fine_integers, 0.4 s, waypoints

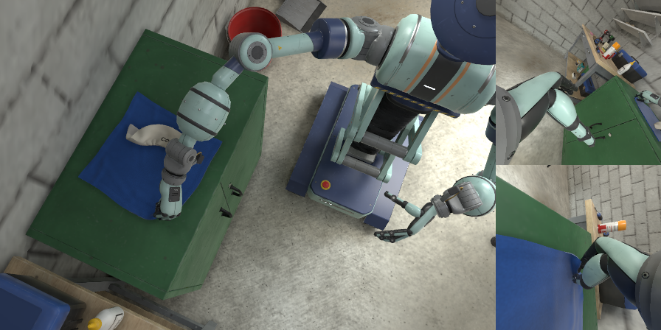R 729 -566 913, 42 -49 -77, 78 62 3, 0, tips 14 39 123, 16 56 124, 6 45 62, -10 43 56. L 479 27 927, 7 -93 -36, -97 -14 19, 96, tips 15 12 123, 21 -106 124, 4 -106 125, -13 -107 122. Camera 784 -255 2058, -24 -11 -96, -40 91 -1
72945,-56623,91335,10861,22262,-3620,0,1427,3862,12287,1623,5603,12409,637,4483,6249,-1020,4281,5559,47878,2715,92694,16411,-12474,9336,9600,1501,1195,12310,2111,-10563,12425,396,-10616,12531,-1256,-10692,12153

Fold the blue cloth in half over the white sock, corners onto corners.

72396,-56650,94332,12498,21604,-4188,0,1630,4558,12088,1738,4845,12202,633,4493,6254,-1015,4196,5622,47928,2677,92664,16404,-12479,9347,9600,1500,1195,12310,2112,-10563,12425,397,-10616,12531,-1257,-10692,12153
